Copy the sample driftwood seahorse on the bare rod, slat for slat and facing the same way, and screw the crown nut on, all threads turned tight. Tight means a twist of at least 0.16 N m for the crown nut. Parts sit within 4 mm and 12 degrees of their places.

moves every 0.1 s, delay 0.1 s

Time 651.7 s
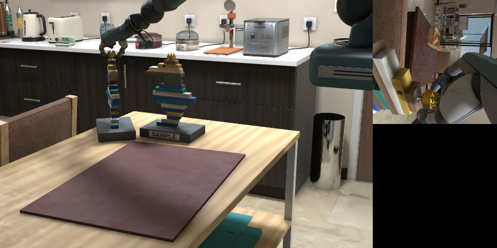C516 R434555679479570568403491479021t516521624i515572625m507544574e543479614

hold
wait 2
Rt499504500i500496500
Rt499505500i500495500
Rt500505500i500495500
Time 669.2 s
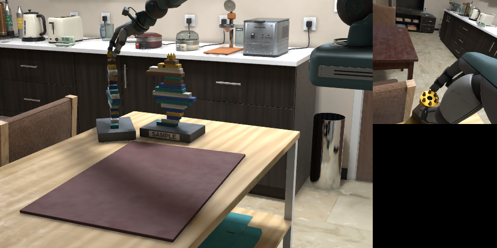C516 R434555680456589486452490587017t515524624i516569625m506544563e545482620

R496498497521468476500t500499500m500499502
R496499496523466480500
R497500495525466483500m500500503
R498501495527466487500t500499500i499501500m500500506
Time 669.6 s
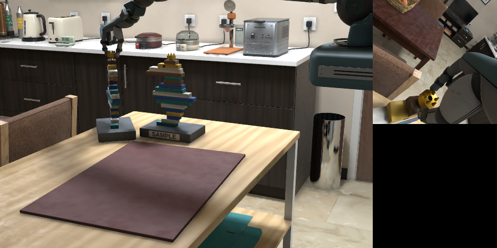C516 R434555680493600506414490550018t515523624i516569625m506543564e541496620

R500500495530467491500i499502500m500500506
R502501494533468495500m500500506
R502503494536472499500i500501501m500500505
R503504494535476502500m500500502
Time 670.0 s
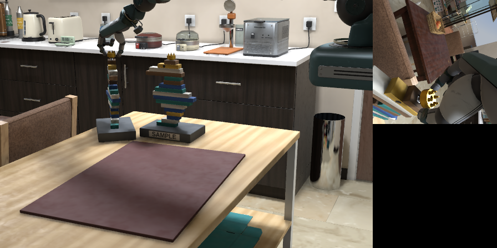C516 R434555679490587549401490498020t515522624i515571625m506543571e541487617

R503503497522486501500m500500502
R501500499508496500500
R500500501
hold
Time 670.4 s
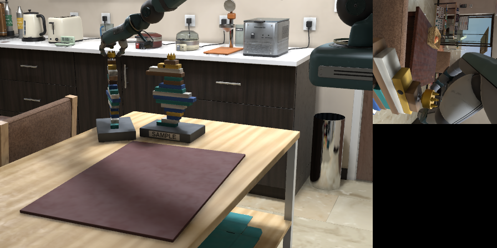C516 R434556679479570568403491479020t515522624i515572626m506543574e543479614

R500500500
R500500500500500500500
R500500500t500504501i499494500
hold
Rt500505500i500493499
